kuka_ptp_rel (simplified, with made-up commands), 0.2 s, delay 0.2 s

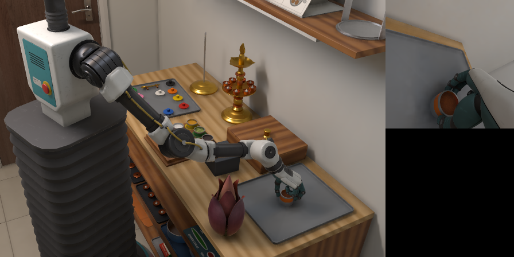R joints 20 36 50 7 -47 48, 443 -640 831, 0 0 -100, 55 -84 0, 46, tips 15 15 125, 24 75 126, 6 76 126, -10 40 66, -21 39 60. Torso joints 447. Base. Camera -689 -1190 1924, 62 56 -56, 68 -73 2

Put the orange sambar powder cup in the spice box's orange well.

PTP_REL {A1 -1.29, A2 0.85, A3 3.27, A4 0.82, A5 -2.19, A6 0.47}
GRIP(28.2)
SET_thumb({thumb_x -0.3, thumb_y 1.9, thumb_z -0.2})
SET_index({index_x -0.3, index_y -3.0, index_z -0.3})
SET_middle({middle_x 0.0, middle_y -2.9, middle_z -0.3})
SET_ring({ring_x 0.0, ring_y 0.0, ring_z -2.5})
SET_little({little_x 0.5, little_y -0.2, little_z -1.3})
